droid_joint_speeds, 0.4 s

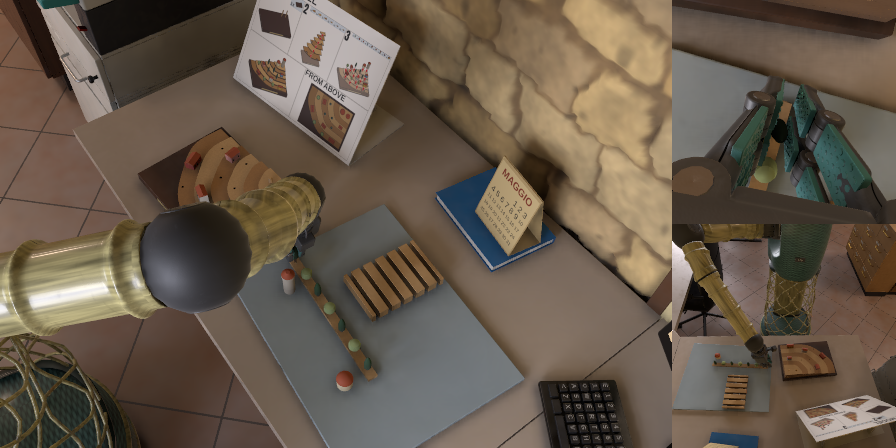R joints 113 31 33 99 -55 -34 -52, 751 -162 61, 0 26 -97, 100 -1 0, 13. Torso joints 650. Base. Camera 427 -887 1217, 30 51 -81, 86 -51 0

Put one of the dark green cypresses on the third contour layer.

[0.03, 0.01, 0.00, 0.01, 0.01, -0.02, 0.00, 1.00, 0.000, 0.000, 0.000, 0.000]
